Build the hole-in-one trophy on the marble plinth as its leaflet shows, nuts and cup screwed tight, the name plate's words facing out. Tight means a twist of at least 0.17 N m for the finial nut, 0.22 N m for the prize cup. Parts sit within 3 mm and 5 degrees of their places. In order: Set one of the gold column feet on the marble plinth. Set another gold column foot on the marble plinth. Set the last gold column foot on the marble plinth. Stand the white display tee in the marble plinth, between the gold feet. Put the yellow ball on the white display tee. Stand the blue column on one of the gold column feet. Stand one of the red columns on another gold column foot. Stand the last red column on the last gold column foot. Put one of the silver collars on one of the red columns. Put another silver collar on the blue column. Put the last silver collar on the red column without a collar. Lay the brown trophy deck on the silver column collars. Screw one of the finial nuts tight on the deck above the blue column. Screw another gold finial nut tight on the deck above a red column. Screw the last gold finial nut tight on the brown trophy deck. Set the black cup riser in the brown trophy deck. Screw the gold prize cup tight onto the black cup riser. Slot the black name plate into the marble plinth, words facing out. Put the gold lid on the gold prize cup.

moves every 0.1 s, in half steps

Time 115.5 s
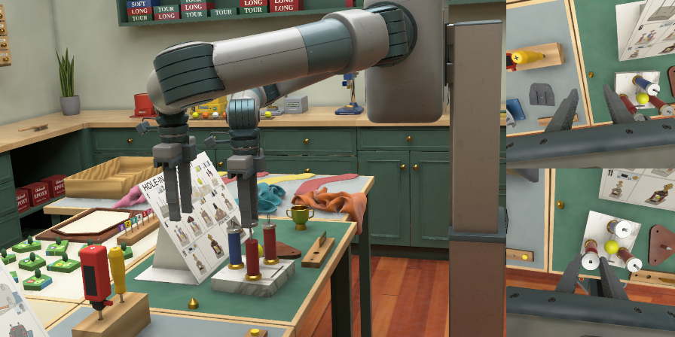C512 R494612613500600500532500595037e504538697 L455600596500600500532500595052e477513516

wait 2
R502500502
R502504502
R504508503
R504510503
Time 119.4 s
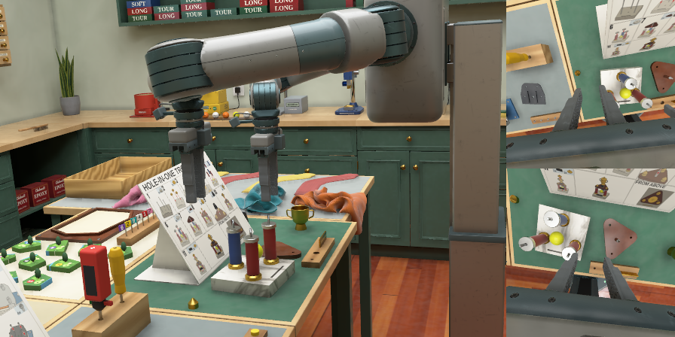C512 R507607656499600500532501595053e517533741 L465594611500600500536500593036e471512527

R561496676 L592558639500514500500e450548647
R561496674 L594560640500514500500
R561496674 L594560640500514500500
R563494675 L594562640500512500500
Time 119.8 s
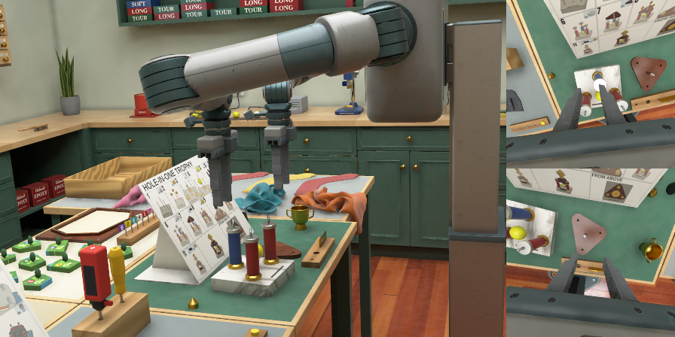C512 R516607684500600500532501595053e537529766 L479604632500600499543500590036e463521551

R561494672 L592560641502512500500
R561494672e678450613 L592562639502512500500e506564664
R558500668e682450593 L592562637502514500500e516562664
R553522652502500500500e664466569 L591566635502514500500e527560660
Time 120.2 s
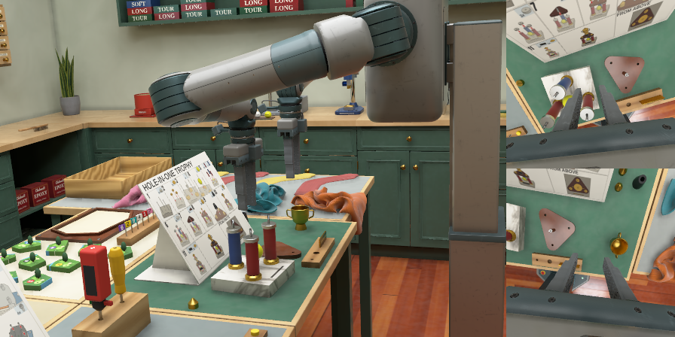C512 R525606711500600499532501595053e565522785 L493614655500600499549500587036e463531577

R546546626 L588572630502512500500
R529560585 L573588609502510500500
R518558544 L554600581502508500500
R505538515 L532594547
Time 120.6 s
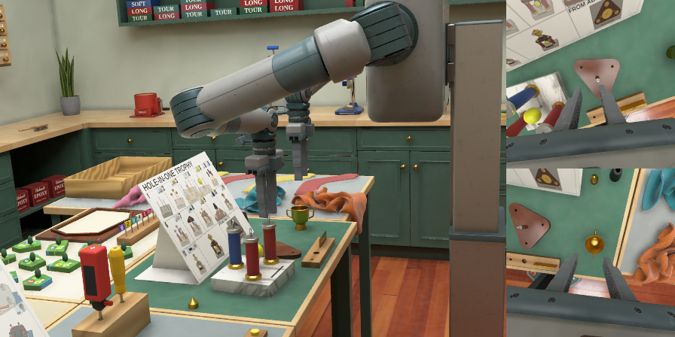C512 R531614728500600500531501595053e582521791 L505627674500600499554501584036e470542599

L516574521
R500504498 L507544505
hold
L502506498
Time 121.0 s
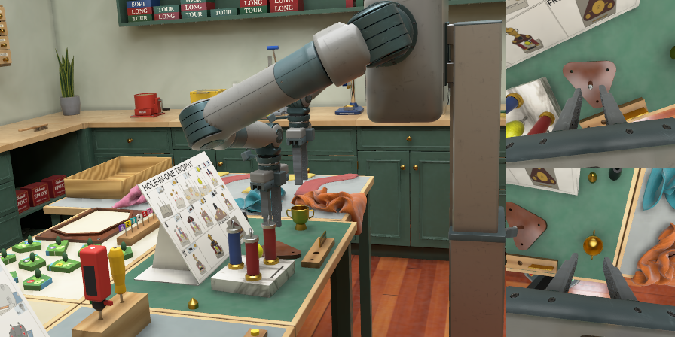C512 R531617729500600500532500595053e583522790 L507637677500600500555500583036e473548602

hold
hold
hold
R501498496
hold
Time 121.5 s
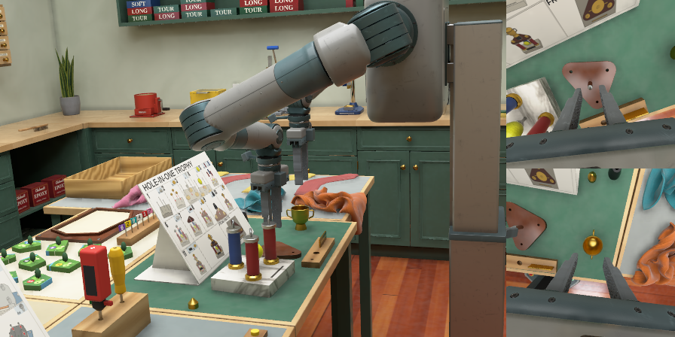C512 R531617729500600500532500595053e583522790 L507637677500600500555500583036e473548602

R499498494 L499498494
R499498492
L499498494
hold
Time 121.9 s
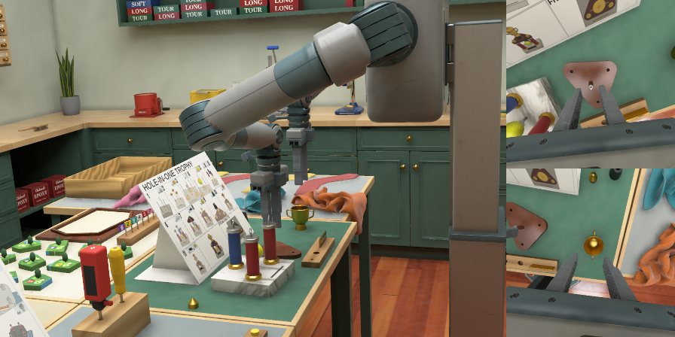C512 R531617728500600500532500595053e582523790 L507637676500600500555500583036e473548601

hold
hold
L502516498e503504505
L502536498
L502558498
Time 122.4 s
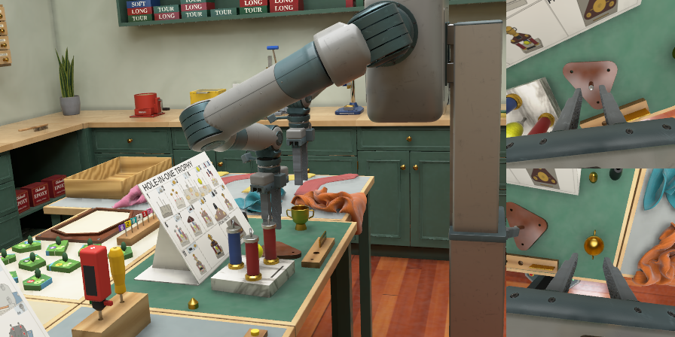C512 R531617728500600500532500595053e582523790 L507639676500600500555500583036e473549602

L502568498
L502562498
L502548498
hold
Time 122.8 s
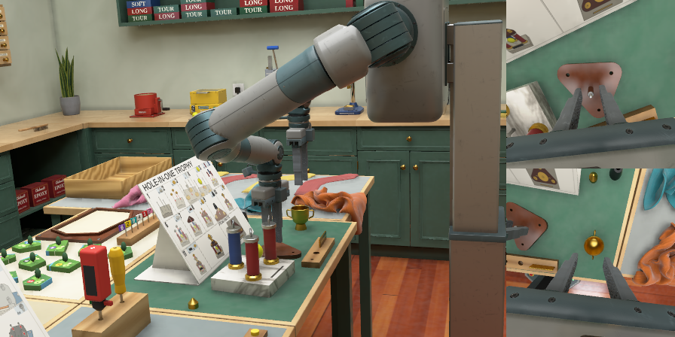C512 R531617728500600500532500595053e582523790 L507649676500600500555500583036e477554602

L502512498
hold
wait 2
L500498498500500500464
hold
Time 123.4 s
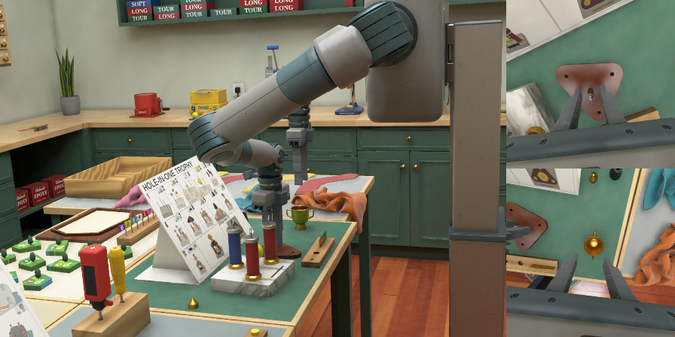C512 R531617728500600500532500595053e582523790 L507651677500600500555500583036e477556602

hold
hold
hold
hold
L500494498
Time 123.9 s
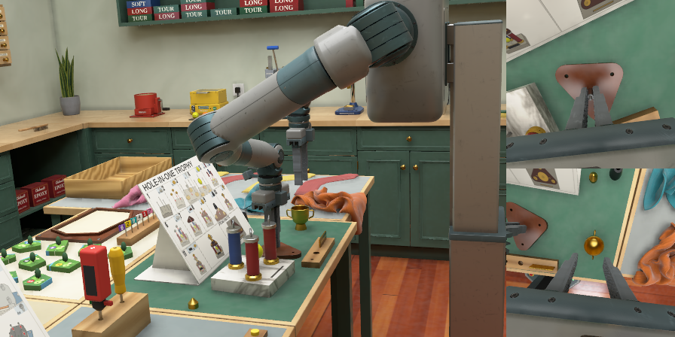C512 R531617728500600500532500595053e582523790 L507651677500600500555500583011e477555602

L500478498
L501454496e486472499
L501414492502496500500e472450495
L499378486500490500500
